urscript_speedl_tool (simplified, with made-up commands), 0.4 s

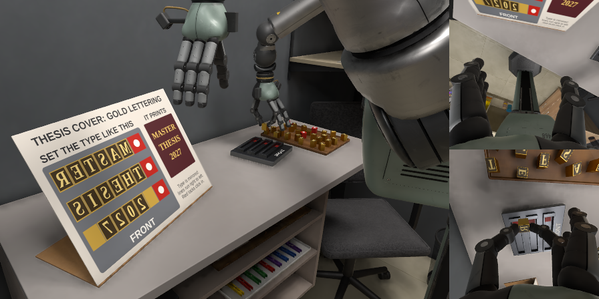R 150 376 1149, 6 100 -3, 81 -6 -58, 13, tips 0 -17 144, 23 79 145, 0 15 146, -23 79 145. L -28 137 619, 0 100 0, 38 0 92, 126, tips 0 76 145, 23 -74 147, 0 -74 147, -23 -74 147. Base. Camera 1316, 0 39 92, 100 -1 0

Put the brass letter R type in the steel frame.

right: speedl(in_tool([-0.207, -0.024, 0.008, 0.00, 0.00, -0.09]), a=5)
right: rq_move(254)
right: set_thumb([0.000, 0.000, 0.000])
right: set_index([0.000, 0.000, 0.000])
right: set_middle([0.000, 0.000, 0.000])
right: set_ring([0.000, 0.000, 0.000])
left: speedl(in_tool([0.000, 0.000, 0.000, 0.00, 0.00, 0.00]), a=5)
left: rq_move(0)
left: set_thumb([0.000, 0.000, 0.000])
left: set_index([0.000, 0.000, 0.000])
left: set_middle([0.000, 0.000, 0.000])
left: set_ring([0.000, 0.000, 0.000])
set_base([0.000, 0.000, 0.000])
